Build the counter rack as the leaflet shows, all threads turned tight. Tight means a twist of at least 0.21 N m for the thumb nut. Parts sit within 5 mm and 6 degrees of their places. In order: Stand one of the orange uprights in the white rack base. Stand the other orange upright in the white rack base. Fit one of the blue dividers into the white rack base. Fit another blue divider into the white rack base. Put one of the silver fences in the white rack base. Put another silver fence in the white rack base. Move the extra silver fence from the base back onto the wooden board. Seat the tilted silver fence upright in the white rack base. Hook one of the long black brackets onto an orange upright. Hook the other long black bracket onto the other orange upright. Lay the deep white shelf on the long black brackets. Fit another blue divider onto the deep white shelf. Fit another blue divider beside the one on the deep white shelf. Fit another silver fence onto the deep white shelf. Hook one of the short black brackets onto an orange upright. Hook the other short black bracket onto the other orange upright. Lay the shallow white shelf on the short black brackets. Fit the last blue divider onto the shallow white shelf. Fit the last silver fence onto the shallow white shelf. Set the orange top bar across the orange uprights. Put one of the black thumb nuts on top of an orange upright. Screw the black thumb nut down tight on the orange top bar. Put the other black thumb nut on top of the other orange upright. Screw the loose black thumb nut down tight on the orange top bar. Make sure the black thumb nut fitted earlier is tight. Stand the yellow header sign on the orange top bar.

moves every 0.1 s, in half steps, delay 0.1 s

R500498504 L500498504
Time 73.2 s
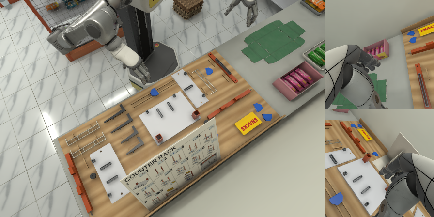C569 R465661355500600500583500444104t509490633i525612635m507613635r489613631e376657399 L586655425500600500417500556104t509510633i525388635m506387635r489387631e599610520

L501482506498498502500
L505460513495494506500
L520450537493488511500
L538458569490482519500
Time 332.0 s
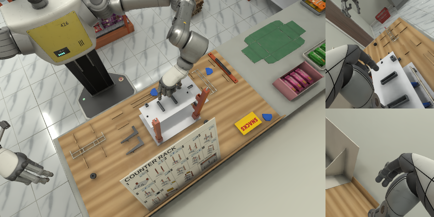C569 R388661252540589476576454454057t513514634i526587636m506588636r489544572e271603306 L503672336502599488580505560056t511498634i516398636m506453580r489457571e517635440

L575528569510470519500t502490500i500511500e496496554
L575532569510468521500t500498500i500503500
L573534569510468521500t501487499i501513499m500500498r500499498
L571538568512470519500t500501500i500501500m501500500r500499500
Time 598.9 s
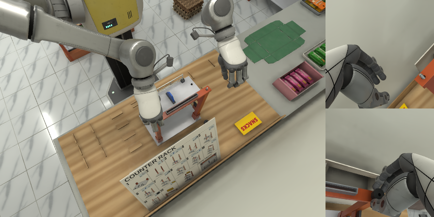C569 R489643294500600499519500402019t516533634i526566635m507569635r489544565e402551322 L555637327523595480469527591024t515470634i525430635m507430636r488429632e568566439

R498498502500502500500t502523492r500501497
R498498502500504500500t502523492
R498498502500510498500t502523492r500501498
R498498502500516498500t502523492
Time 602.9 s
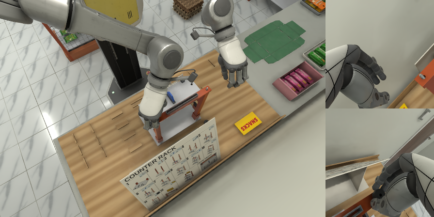C569 R489643293500600499456499410020t516533634i526565635m507572635r488546560e421551328 L555638327523595480469527591024t515470634i525430635m507430636r488429632e568566439

Rt500500499i499501500m500501500
Rt500498500i500503500m500503500
Rt499492500i500509500m500507500r500499504
Rt499491500i500512500m500507500r501497507
Rt499494500i500508500m500504500r501498508
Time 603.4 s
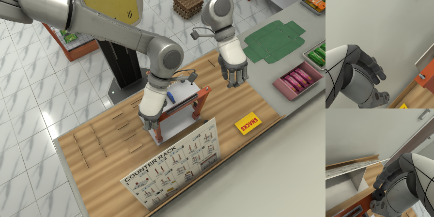C569 R489643293500600499456499410027t515530634i526570635m507576635r488546561e421551328 L555638327523595480469527591024t515470634i525430635m507430636r488429632e568566439

Rm500499500r500499506
Rr500500504
Ri500499501r500500503
hold
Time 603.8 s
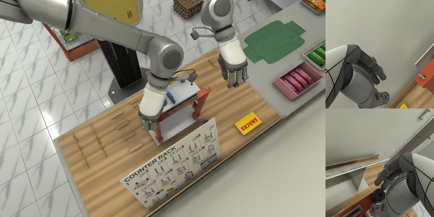C569 R489643293500600499456499410038t514524634i526578635m507578635r489544569e421551328 L555637327523595480469527591024t515470634i525430635m507430636r488429632e568566439

hold
hold
R496498502500484500500
R496498502500466500500
R494498501500448498500
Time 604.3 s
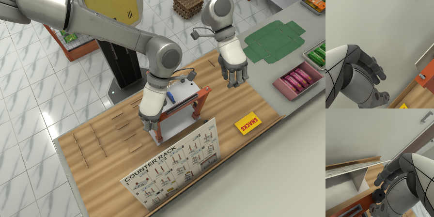C569 R489643293499600499463499407037t514524634i526577636m507578635r489544571e420551327 L555638327523595480469527591024t515470634i525430635m507430636r488429632e568566439

R494498501500434498500
R494498501500426500500e431508472
R496500500500426500500
R498500502500440498500
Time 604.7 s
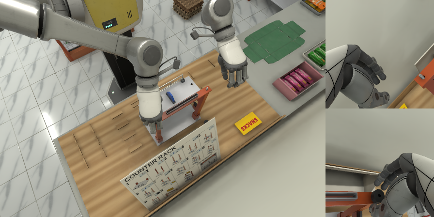C569 R489642293499600499510499401037t514524634i526577636m507578635r489544571e407552323 L555637327523595480469527591024t515470634i525430635m507430636r488429632e568566439

R498500502500458498500
hold
hold
R498498502502502500500
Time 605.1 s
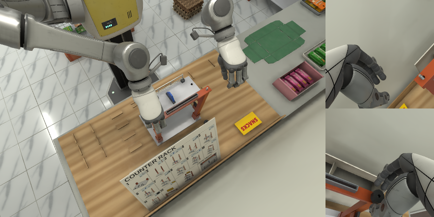C569 R489643293500600499535499406037t514524634i526577636m507578635r489544571e397554319 L555637327523595480469527591024t515470634i525430635m507430636r488429632e568566439

hold
hold
hold
Rt500502501i500495500m500497500
Rt501503501i500494500m500495500
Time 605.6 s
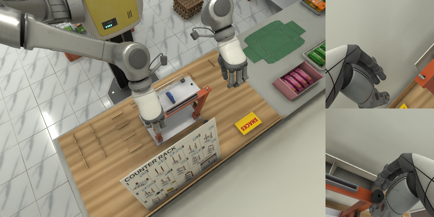C569 R489643293500600500534500406037t514524634i526577636m507578635r489544571e397554319 L555637327523595480469527591024t515470634i525430635m507430636r488429632e568566439

Rt501504501i500493500m500495500
Rt501505500i500493500m500495500
Rt501506500i500493500m500495500
Rt500501500i500493500m500495500
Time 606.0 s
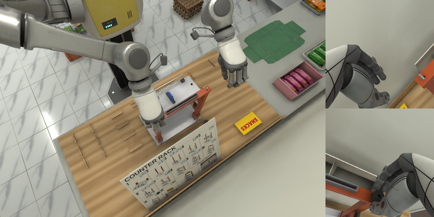C569 R489643293500600500534500406025t515528635i526568636m507571635r489544571e397554319 L555637327523595480469527591024t515470634i525430635m507430636r488429632e568566439

Ri500493500m500495500
Ri500498499m500495500
Rt502516496i499493497m500495498r500500499
Rt503529491i497488495m500491495r500500497
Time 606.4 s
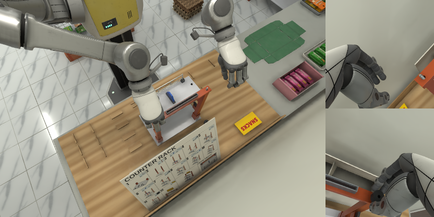C569 R489642293500600500534500406022t515527635i526564636m507567636r489544571e397554319 L555638327523595480469527591024t515470634i525430635m507430636r488429632e568566439

Rt504533488i497485494m499488493
Rt503526492i497488496m499489495r500500497
Rt502524492r500500497
R498498500500502500500t502524492m500489495r500500497
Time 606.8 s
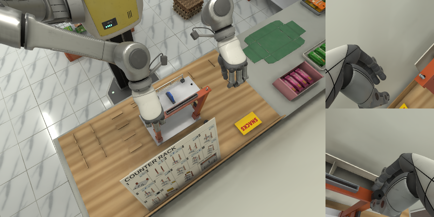C569 R489643293500600500534500406018t515531634i526562636m506567635r489544568e398554319 L555637327523595480469527591024t515470634i525430635m507430636r488429632e568566439

Rt502524492r500500497
Rt502526491i498488495m500488495r500501497
R498498502500502500500t502527491r500501497
Rt502528490i498487495r500501497
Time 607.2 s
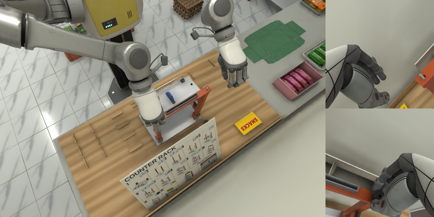C569 R489643293500600500533500406018t515531634i526562635m506567635r489544564e398554319 L555637327523595480469527591024t515470634i525430635m507430636r488429632e568566439

R498498502500502500500t502527490
Rt502527490r500501498
Rt502527490m500487494
Rt502527490r500501499
Rt502527490
Rt502524492i497490496m500488495
Rt502524492
Rt502524492
